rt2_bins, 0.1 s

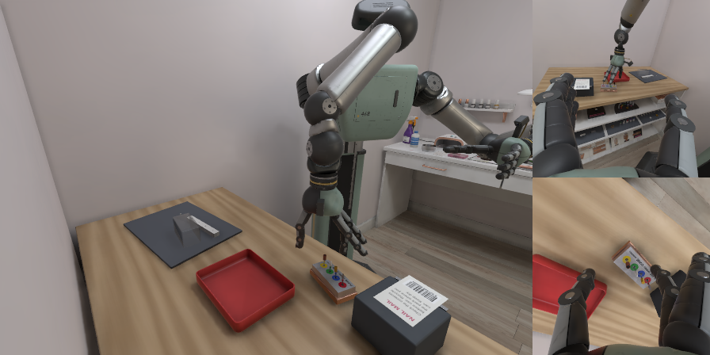R 494 -386 94, 1 1 -100, 51 86 1, 85, tips 0 -50 152, 23 97 134, 0 53 153, -23 96 135. L 479 50 267, 0 -100 -7, -100 -1 6, 126, tips 0 76 145, 23 -74 147, 0 -74 147, -23 -74 147. Base. Camera 988 -640 453, -92 23 -33, 25 97 -1

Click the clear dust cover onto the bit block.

0 118 116 132 125 126 122 0 128 126 127 128 128 128 128 128 128 128 129 127 128 128 128 128 128 128 0 128 128 128 128 128 128 128 128 128 128 128 128 128 128 128
